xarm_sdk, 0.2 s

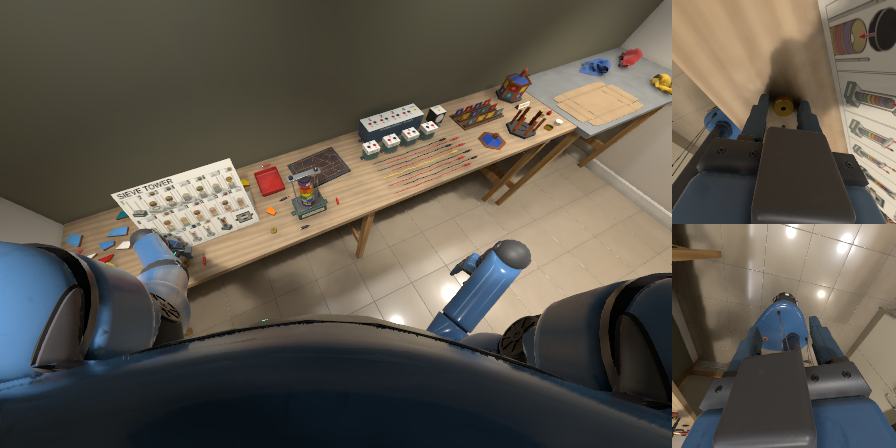R 316 -416 168, 0 0 -100, -64 -76 0, 69. L 376 644 17, 0 0 -100, 99 -13 0, 43. Base. Camera 96 3 909, 48 2 -87, 5 -100 0
right.set_servo_cartesian([316.2, -415.9, 168.2, 179.9, 0.1, -40.2])
right.set_gripper_position(621)
left.set_servo_cartesian([375.9, 644.1, 17.4, 179.9, 0.0, 82.3])
left.set_gripper_position(385)
base.move(0.0, 0.0, 0.0)

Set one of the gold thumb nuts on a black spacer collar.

left.set_servo_cartesian([376.1, 644.2, 15.1, 179.9, 0.0, 82.3])
left.set_gripper_position(24)
base.move(0.1, 0.0, 0.0)
